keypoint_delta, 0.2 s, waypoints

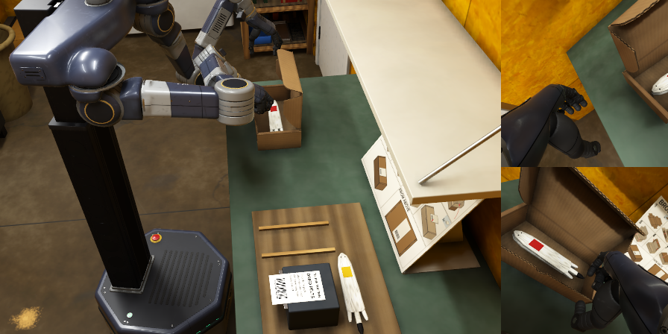R -37 926 1275, 0 100 1, 100 0 5, 29, tips 16 16 107, 16 78 108, 6 43 74, -10 40 66, -21 39 60. L 1 898 1608, -9 100 -1, -100 -9 -4, 66, tips 15 -6 125, 21 -87 126, 4 -87 126, -13 -87 121, -28 -90 109. Base. Camera 1870, -3 67 74, 100 5 0

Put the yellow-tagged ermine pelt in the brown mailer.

R500501447495499499504500500t500500500i500500500m500500500r500500499l500500500 L500500500496500499505501500t500500500i500500500m500500500r500500500l500500500 B500500500
